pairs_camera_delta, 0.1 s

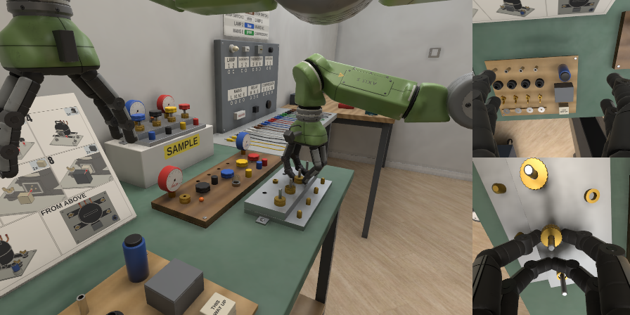R 175 47 716, 0 94 35, -72 -24 65, 17, tips 18 -16 145, 18 17 146, -18 5 141, -18 -4 141. L -214 -16 356, 0 94 35, 59 -29 76, 126, tips 18 74 147, 18 -74 147, -18 -74 147, -18 74 147. Base. Camera 323, 0 -94 -35

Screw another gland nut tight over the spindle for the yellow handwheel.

R: position x=+0 y=-2 z=+0 rotation rx=+0.0 ry=+0.1 rz=+0.0 grip=-1 thumb thumb_x=+0 thumb_y=-1 thumb_z=+0 index index_x=+0 index_y=+1 index_z=+0 middle middle_x=+0 middle_y=+1 middle_z=+0 ring ring_x=+0 ring_y=-1 ring_z=+0 | L: position x=+0 y=+0 z=+0 rotation rx=+0.0 ry=+0.0 rz=+0.1 | base forward=+0 left=+0 turn_left=+0.0
